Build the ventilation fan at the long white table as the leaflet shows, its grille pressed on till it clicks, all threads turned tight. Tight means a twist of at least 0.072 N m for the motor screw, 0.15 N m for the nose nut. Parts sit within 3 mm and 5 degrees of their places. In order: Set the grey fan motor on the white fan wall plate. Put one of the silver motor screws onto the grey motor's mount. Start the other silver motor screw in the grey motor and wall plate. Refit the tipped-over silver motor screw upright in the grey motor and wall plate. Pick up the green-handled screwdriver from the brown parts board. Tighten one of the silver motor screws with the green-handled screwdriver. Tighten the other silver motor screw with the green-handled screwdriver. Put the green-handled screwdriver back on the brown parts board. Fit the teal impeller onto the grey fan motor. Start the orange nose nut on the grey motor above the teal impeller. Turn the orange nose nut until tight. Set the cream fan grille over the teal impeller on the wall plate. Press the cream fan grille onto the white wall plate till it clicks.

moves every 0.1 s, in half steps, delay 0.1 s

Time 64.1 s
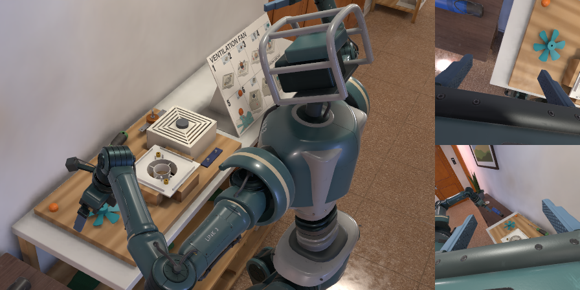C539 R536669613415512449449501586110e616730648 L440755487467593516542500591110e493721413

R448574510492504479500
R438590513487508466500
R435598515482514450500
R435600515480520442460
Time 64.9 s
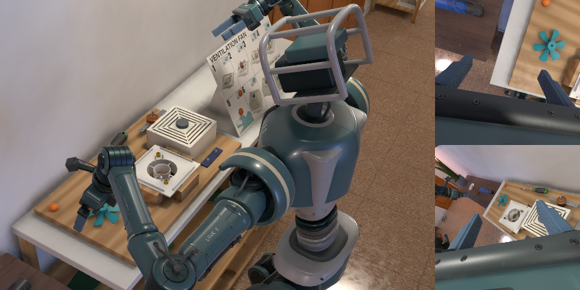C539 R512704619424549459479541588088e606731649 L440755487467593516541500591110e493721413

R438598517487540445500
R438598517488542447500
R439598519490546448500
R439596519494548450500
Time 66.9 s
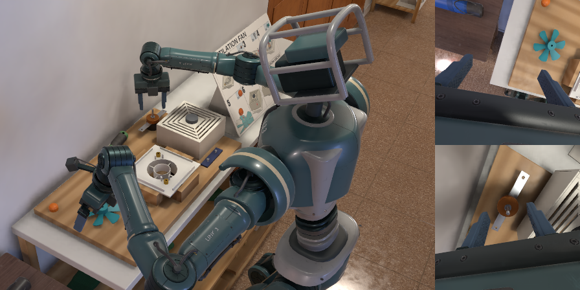C539 R463779633499599511599499517063e538730619 L440755487467593516542500591110e493721413

R500554496498502501500
R499550498
R499540498
R501530497
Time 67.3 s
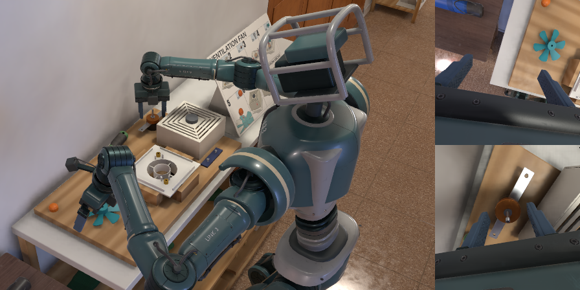C539 R463789632498600510599500516063e538734619 L440755487467593516541500591110e493721413

R500514500
hold
hold
R500500500500500500496
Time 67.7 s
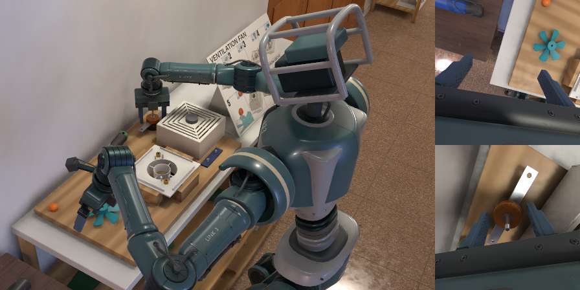C539 R463793632498600510599500516063e538736618 L440755487467593516541500591110e493721413

hold
R500500500500500500496
R500500500500500500496
R500500500500500500496
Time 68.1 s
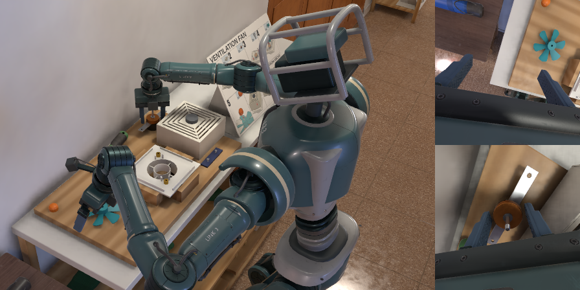C539 R463793632498600510599500516055e538736618 L440755487467593516541500591110e493721413

R500500500500500500496
R500500500500500500496
R500500500500500500496
R500500500500500500496
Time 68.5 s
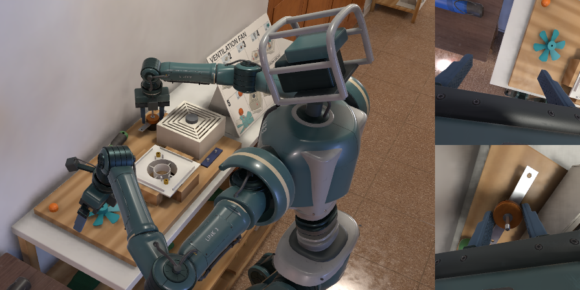C539 R463793632498600510599500516048e538736618 L440755487467593516541500591110e493721413

R500500500500500500496
R500500500500500500496
hold
R500500500500500500496
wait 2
R500494500
R500486500
R499462498500498500500
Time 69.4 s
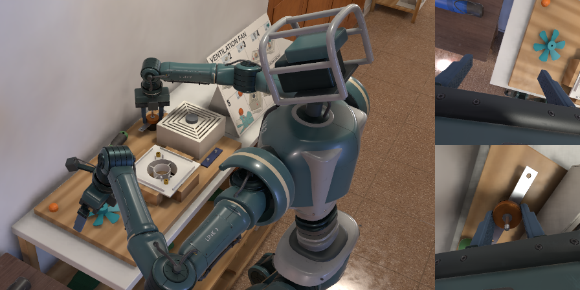C539 R463793632498600510599500516043e538736618 L440755487467593516542500591110e493721413

R500440496500494500505
R502414487500486500500
R505402476500478500500
R506400459500472500500
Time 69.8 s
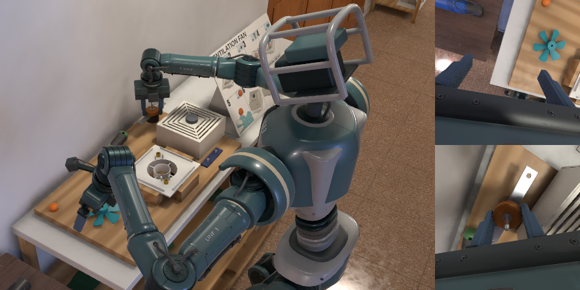C539 R463782631498600510598500521043e539731620 L440755487467593516541500591110e493721413

R510412441499468498500
R514432420497468499500
R517454407497468499500
R521478397500468500500
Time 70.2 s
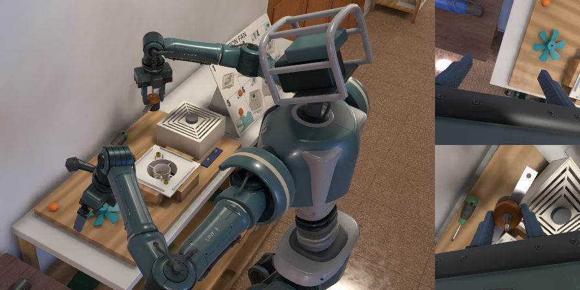C539 R465763619496600509591500541043e541724623 L440755487467593516541500591110e493721413

R521496393500466500500
R521514393499466498500e494500494
R520526396497468499500
R520534398498468501500
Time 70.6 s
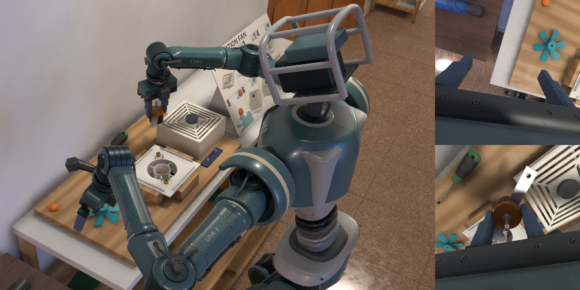C539 R470762597494600508578500562043e540724622 L440755487467593516541500591110e493721413

R521542400500468500500
R519548406500472500500
R517552414500476500500
R514548436500484500500
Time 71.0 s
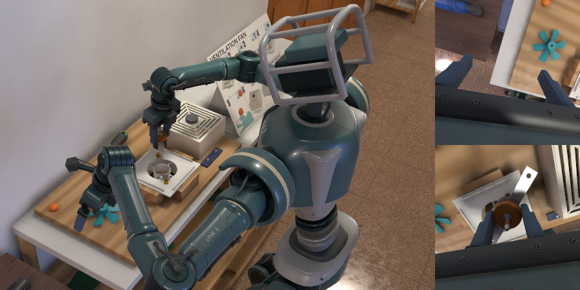C539 R474771577492600506563500578043e537728618 L440755487467593516541500591110e492721413

R508538458
R505522481498498501500
hold
R500498500500500500500
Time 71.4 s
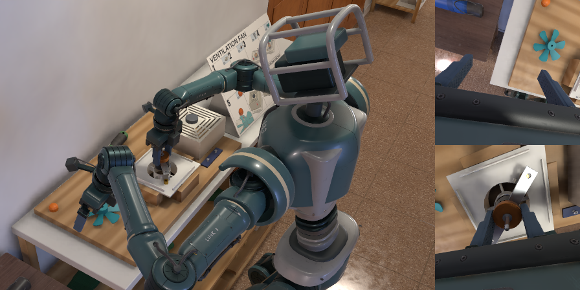C539 R476779567492600505557500582043e535733615 L440755487467593516542500591110e492721413

hold
hold
R499504498
R499512494502502499500
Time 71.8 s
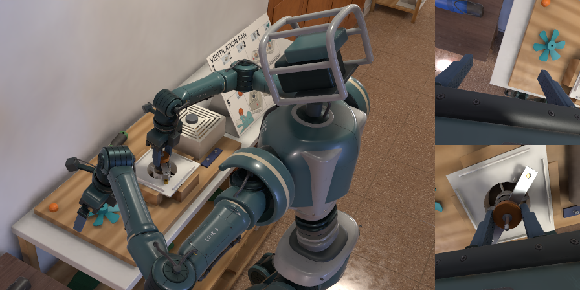C539 R476779567492600505557500582043e535733615 L440755487467593516542500591110e492721413

R501520495
R501522497
R501522502
R500520500
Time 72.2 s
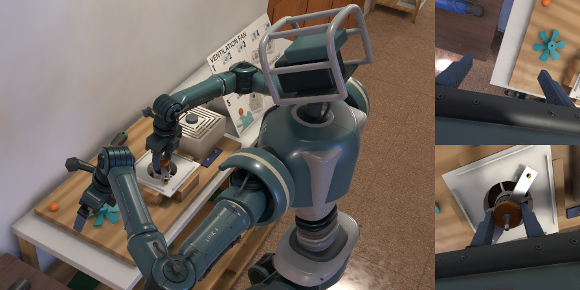C539 R476783566492600506557499582043e535735614 L440755487467593516541500591110e492721413

R500512500
hold
R500500500
hold
R500502500500500500517
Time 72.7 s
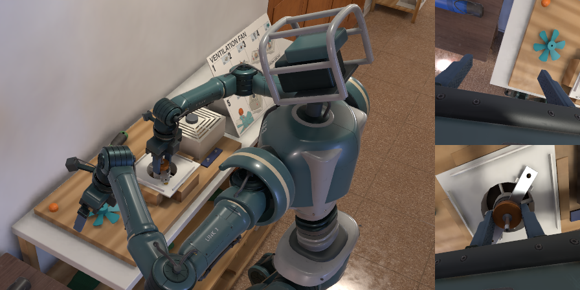C539 R476786566492600506557499582043e535736614 L440755487467593516541500591110e493721413

hold
hold
hold
hold
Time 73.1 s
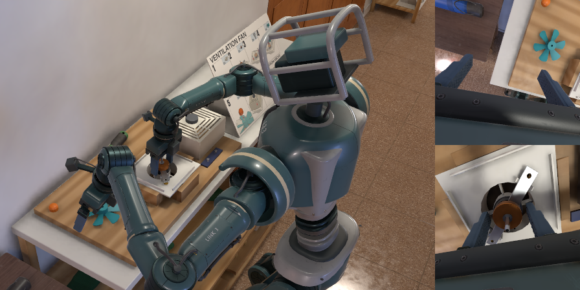C539 R476786566492600506557499582060e535736614 L440755487467593516541500591110e493721413

hold
R500470500
R501440502500498500500
R512418509501482497500
R530414520501462495496
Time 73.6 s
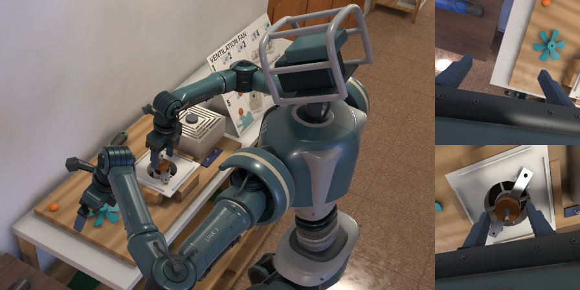C539 R476778566492600506556499583060e535733614 L440755487467593516541500591110e492721413

R555424535500440493500e535446552
R574446547499426491496e553452567 Le500500500
R586472556499418491500
R592496558499416491496
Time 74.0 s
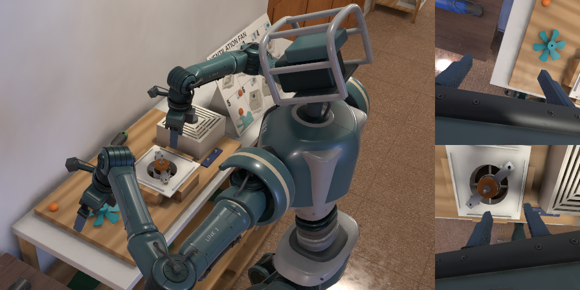C539 R489764574494600504514497599052e541723623 L440755487467593516542500591110e493721413

R591526556498416489500
R583550551497416490496
R565574541498418492500
R547584528497426495496
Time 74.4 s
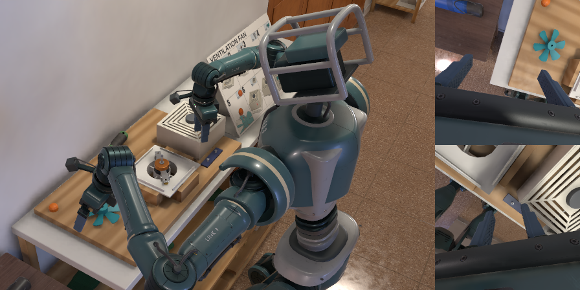C539 R506770585498600501455498589044e557726637 L440755487467593516542500591110e493721413

R527578514497450495500
R513560506499474498496
R505536501
R506534499499496494496
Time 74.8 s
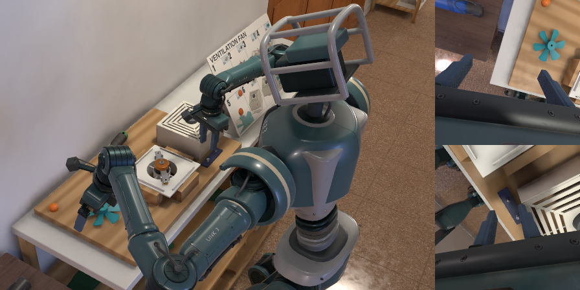C539 R510781589497600501430497571037e565733641 L441755486467593516542500591110e492721413

hold
R507530496495500491496
R509530495495500491500
R507530496495500491496
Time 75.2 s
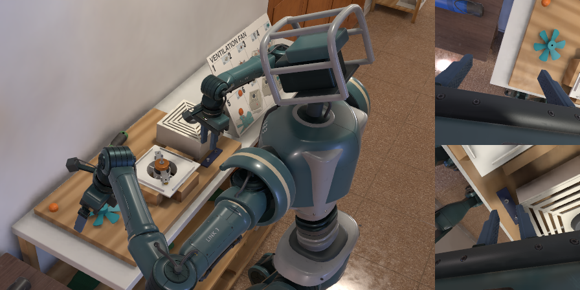C539 R510781589496600502430496571029e565733641 L441755486467593516542500591110e493721413

hold
R504530495495500491496
hold
R502530496495500491496
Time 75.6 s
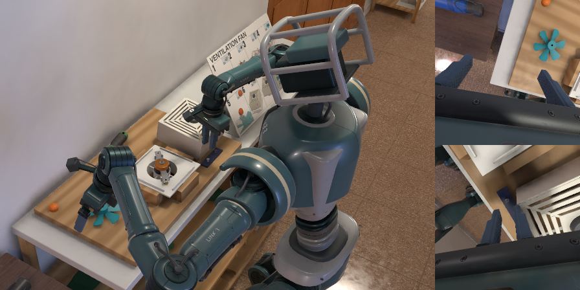C539 R511781589496600502430496571022e565733641 L441755486467593516542500591110e493721413

R502542496
R500560500494500490500
R499552503
R501554502495500496500
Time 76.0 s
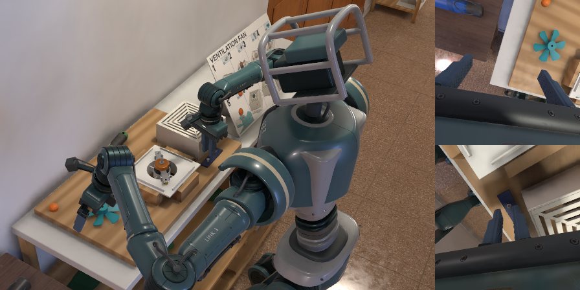C539 R511790589502600499429502571018e565736641 L440755487467593516541500591110e492721413

R500550500
R500540500
R502526499
R502518499500500500496
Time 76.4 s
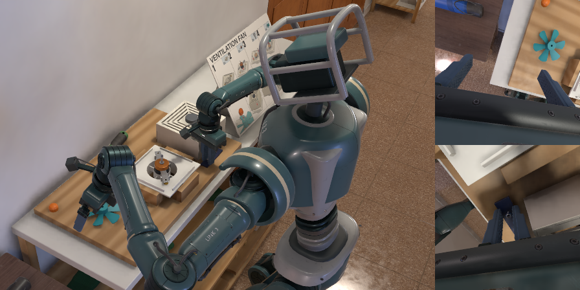C539 R511798589502600498430503571017e566741640 L440755487467593516542500591110e492721413

hold
R503518498500500496496
R503518498500500496496
R505518497498500497497
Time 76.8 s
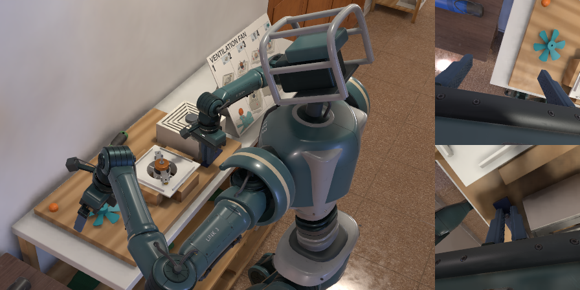C539 R510798590501600499430502571009e566741640 L440755487467593516541500591110e493721413

R507518496498500497497
hold
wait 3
R507506496
R505490497497496495500
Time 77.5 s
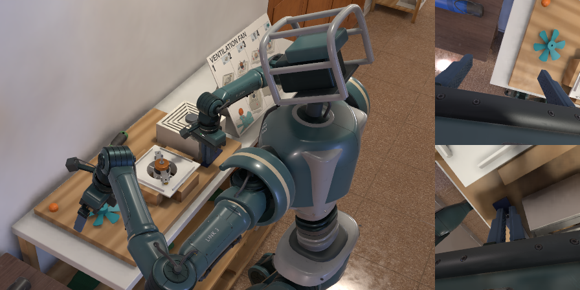C539 R510798590501600499430502571008e566741640 L440755487467593516541500591110e493721413

R502464496498484497500
R501436497499466498500
R495424499500438500500
R490426499500414500500
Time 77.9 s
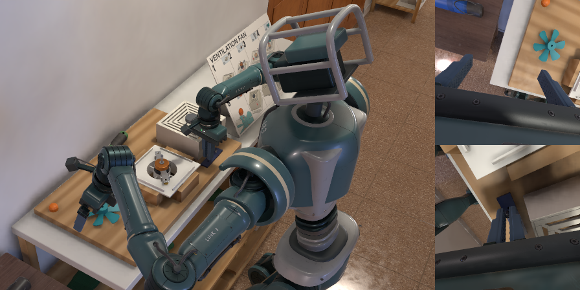C539 R511789589503600498418503558008e564735640 L440755487467593516542500591110e492721413

R483428498499404498500
R477430497501400497500
R466438494502400499500
R456450491500398500500
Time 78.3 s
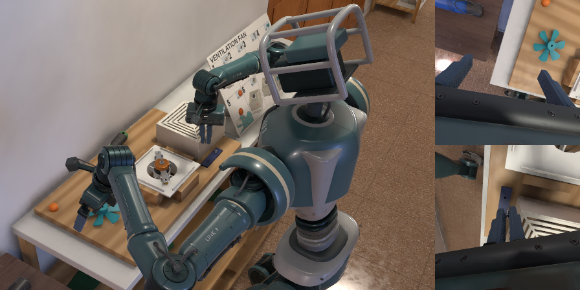C539 R508776589504600501400504501008e561729639 L440755487467593516542500591110e492721413

R443468489499398498500
R436488486499400498500
R434510485502398499500
R435526487500398500500
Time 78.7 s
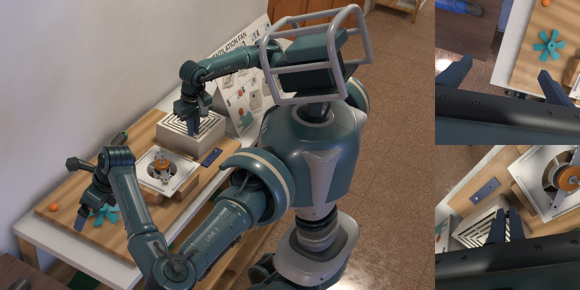C539 R495769586502600504431504428008e549724631 L440755487467593516541500591110e492721413

R437536488500398500500
R440542489500400500500
R442548488502402499500
R446550487502410499500
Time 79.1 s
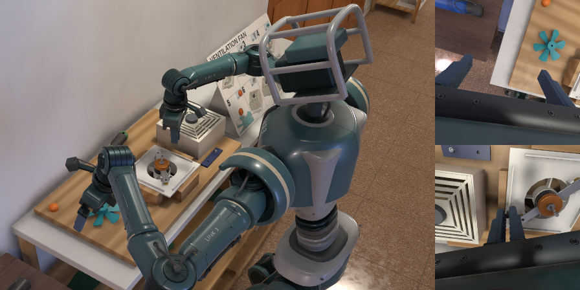C539 R484775583500600505487505401008e544726626 L440755487467593516541500591110e492721413

R455546489500436500500
R465538492500466500500
R481522495500486500500
hold
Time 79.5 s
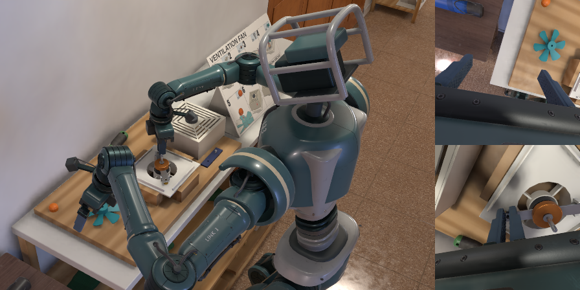C539 R474784581498600505533505406008e538729619 L440755487467593516542500591110e492721413

hold
hold
R487508498
R480506498
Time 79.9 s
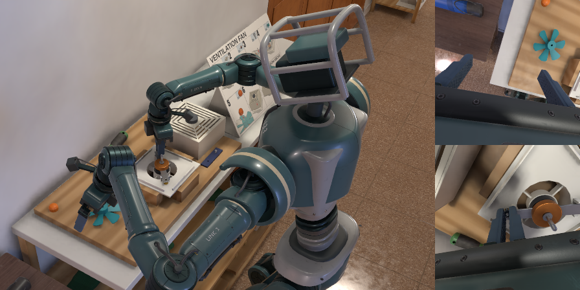C539 R474784581499600505536505407008e538729618 L441755487467593516542500591110e493721413

R483508498
R493508500
R496510500
R496512500
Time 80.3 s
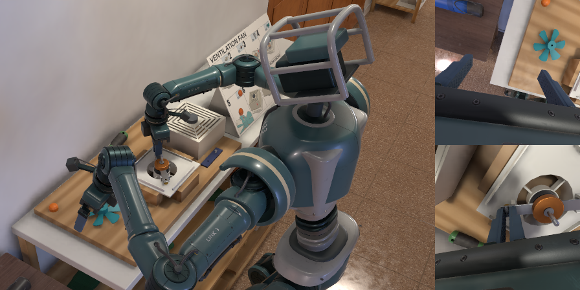C539 R471784581499600505536505407008e536729617 L441755487467593516541500591110e493721413

R496514500
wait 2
R497516502
R497520502
R498522504
R498522504501510502500
R499522503501552502500
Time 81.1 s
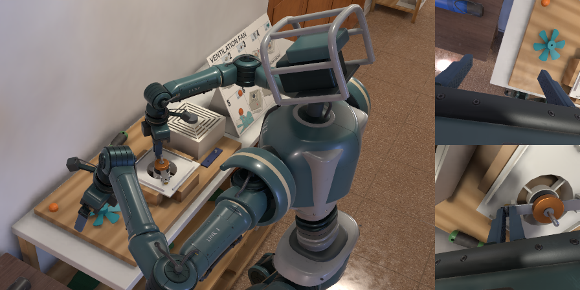C539 R471784581498600505535505407008e537730617 L441755486466593516542500591110e493721413

R498522504501596502500
R495522503501620502500
R491520505503628501500
R489522504502630503500
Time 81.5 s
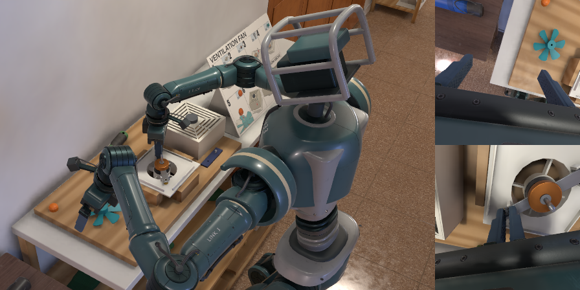C539 R473784580501600505482505402008e536730616 L441755486466593516542500591110e493721413

R493520500501628502500
R496520498501628502500
R495520496501628502500
R492522498502628503500
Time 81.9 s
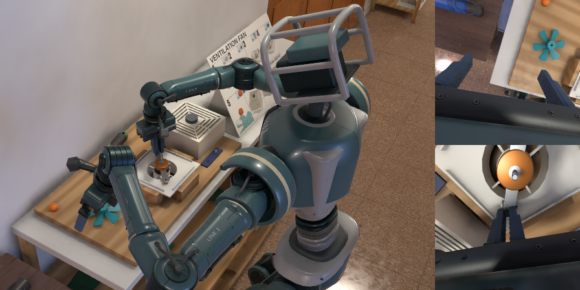C539 R472784581505600503412506453008e535732615 L441755487466593516541500591110e492721413

R493522495501626502500
R499520494500628500500
R502520499500628500500
R504520500499628498500e508526507
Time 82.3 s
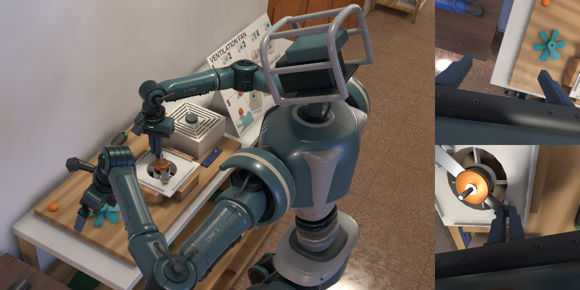C539 R471784581504600499408504539008e535733615 L441755486467593516541500591110e493721413

R504520500499626498500e511530507
R500520500500628500500
R497522502502628499500
R493522504502628499500
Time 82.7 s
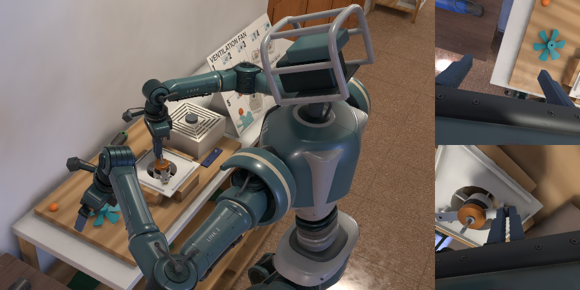C539 R472784580501600495473505596008e538737617 L441755486466593516542500591110e493721413

R491522508501628502500
R487522510502630503500
R483522507502630503500
R485522502501630502500
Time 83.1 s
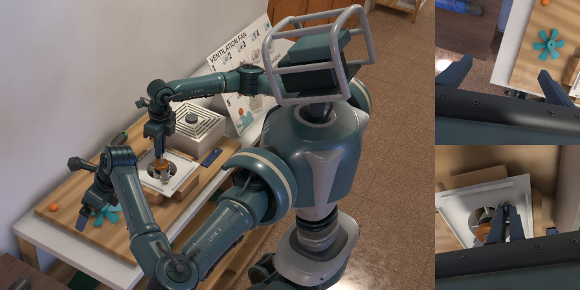C539 R473784580497600495557505582008e539739618 L441755487466593516542500591110e493721413

R494520497501628502500
R491520496501628502500
R488520495499628503500
R496520493499628503500
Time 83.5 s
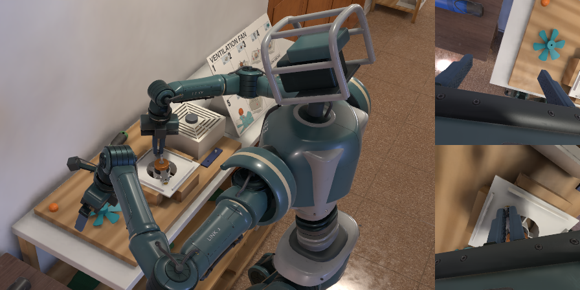C539 R471784582495600500600505506008e539741617 L441755487466593516541500591110e493721413

R502520496501618502500
R503520498500576500500
R501520497500532500500
hold
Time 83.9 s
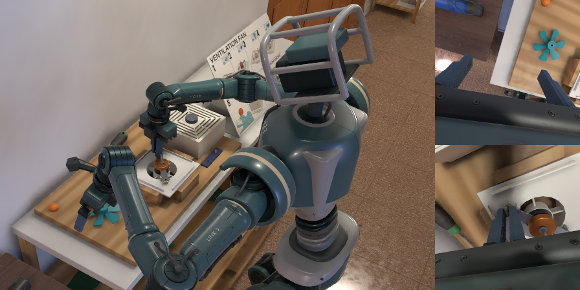C539 R471784581495600503576506436008e538744615 L441755487467593516541500591110e493721413

hold
R499520498500502500510
hold
hold
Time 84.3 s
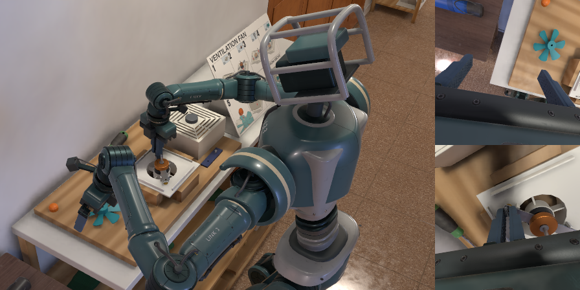C539 R471784581495600504574506433009e538744615 L441755487467593516542500591110e493721413

R504522495
hold
hold
R504510495
R510498497499498498500
